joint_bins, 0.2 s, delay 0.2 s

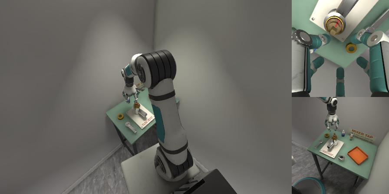R joints 0 26 103 0 51 -91, 592 -1 235, 0 1 -100, 0 100 1, 70, tips 0 -43 147, 41 -13 147, 25 35 147, -25 35 147, -41 -14 147. Torso joints 982. Base. Head -26 47. Camera 14 152 887, 61 -30 -74, -44 -90 0

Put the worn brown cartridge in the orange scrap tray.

130 138 130 129 117 127 113 128 128 128 128 128 128 128 128 128 128 128 128 128 128 128 128 128 128 128 128 128
